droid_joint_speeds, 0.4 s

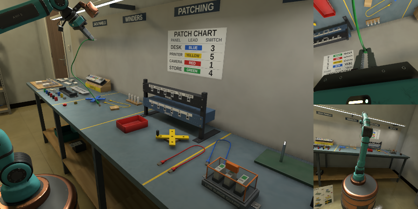R joints 50 -20 87 4 71 -4, 377 -350 1303, 48 -47 -74, 70 71 1, 12. Base. Camera -747 -815 1284, 95 8 -31, 8 -100 0

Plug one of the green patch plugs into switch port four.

[0.30, 0.02, -0.02, -0.08, -0.01, 0.10, 1.00, 0.000, 0.000, 0.000]
